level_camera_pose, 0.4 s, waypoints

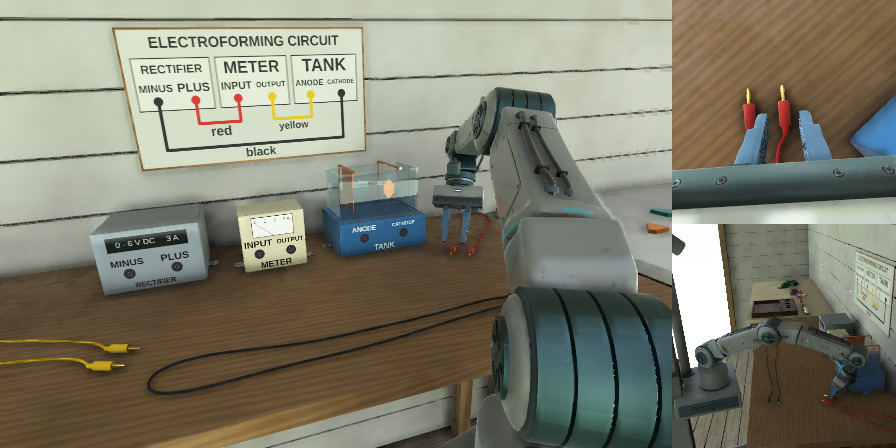R 260 314 829, -19 89 -42, -92 -1 40, 30. Base. Camera 347, -2 31 95, 100 5 0
R565578457481589458408499540030 B500500500

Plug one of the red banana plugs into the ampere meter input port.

R565582457481589458408499540030
